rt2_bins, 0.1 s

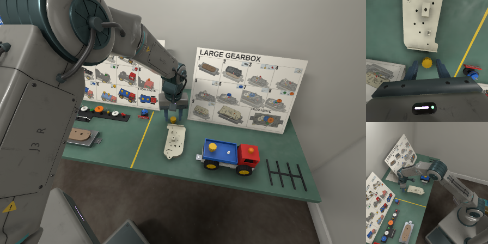R 611 212 28, 0 0 -100, -75 66 0, 46. Camera 266 -129 550, 51 42 -75, 67 -74 5

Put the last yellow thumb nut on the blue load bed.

0 128 128 128 128 128 128 240
